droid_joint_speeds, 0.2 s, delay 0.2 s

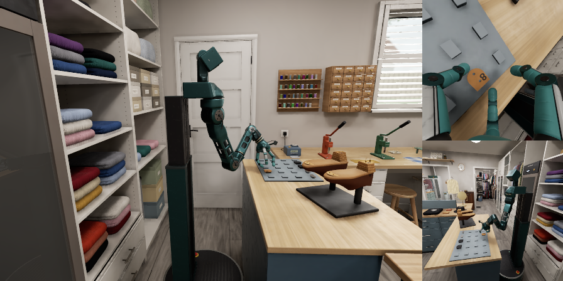R joints -44 18 123 -39 -110 162, 406 131 988, 11 -55 -82, -91 -40 15, 69, tips 0 -56 152, 40 23 152, -23 13 152. Torso joints 685. Base. Camera 161 -1211 1433, -7 98 -21, 100 7 -2

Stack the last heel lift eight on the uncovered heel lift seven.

[0.01, -0.10, -0.10, 0.04, 0.15, 0.15, 0.54, 0.000, 0.000, 0.000, 0.000, 0.000, 0.000, 0.000, 0.000, 0.000, 0.000, 0.000, 0.000, 0.00]
